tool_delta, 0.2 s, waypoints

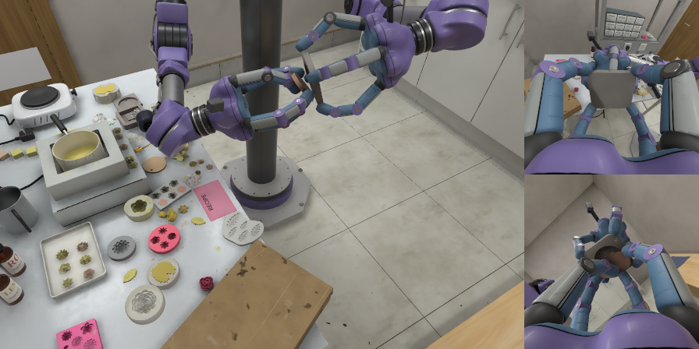R 69 388 599, 94 -32 14, 31 95 5, 11, tips 0 5 165, 39 -1 182, 0 35 179, -37 0 182. L 100 371 605, -94 33 -13, -35 -78 52, 99, tips 0 59 179, 60 1 178, 0 -59 178, -58 0 178. Camera 765, 0 73 69, 100 0 0

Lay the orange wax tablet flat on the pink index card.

R500496493500500500494t500503497i491500497m499497499r509501497 L499500496500500500485t500493498i489500498m501510498r507500499
